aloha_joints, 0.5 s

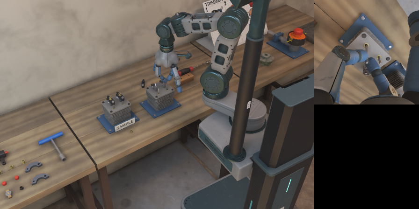R joints -24 -9 -16 132 0 65 -62, 407 196 987, 0 0 -100, -8 100 0, 1, tips 0 -10 157, 98 0 156, 0 10 157, -98 0 156. Torso joints 567. Base. Camera -764 876 2018, 66 -35 -66, -49 -87 -2
[-0.423, -0.158, -0.284, 2.303, 0.002, 1.126, -1.076, 0.01, 0.000, -0.010, 0.157, 0.098, 0.000, 0.156, 0.000, 0.010, 0.157, -0.098, 0.000, 0.156, 0.567, 0.000, 0.000, 0.000]

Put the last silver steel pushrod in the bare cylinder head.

[-0.417, -0.162, -0.235, 2.380, 0.002, 0.999, -1.078, 0.00, 0.000, -0.002, 0.153, 0.098, 0.000, 0.156, 0.000, -0.002, 0.150, -0.098, 0.000, 0.156, 0.567, 0.000, 0.000, 0.000]
